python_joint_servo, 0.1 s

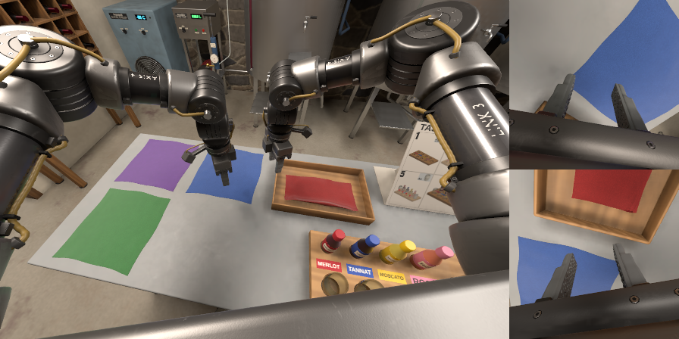R joints 106 14 -119 94 -64 14 69, 543 -130 132, 0 0 -100, -98 -18 0, 50. L joints 104 5 -111 94 -69 12 99, 511 46 132, 0 0 -100, 98 18 0, 50. Torso joints 778. Base. Camera 126 -10 619, 63 -7 -77, -12 -99 0
right.servo_j([1.856, 0.237, -2.068, 1.639, -1.125, 0.251, 1.204])
right.gripper.move(0.050)
left.servo_j([1.807, 0.079, -1.946, 1.633, -1.205, 0.213, 1.734])
left.gripper.move(0.050)
torso.move(0.778)
base.move(0.000, 0.000, 0.000)

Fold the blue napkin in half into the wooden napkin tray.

right.servo_j([1.834, 0.211, -2.065, 1.591, -1.127, 0.252, 1.242])
left.servo_j([1.799, 0.087, -1.976, 1.578, -1.188, 0.224, 1.618])
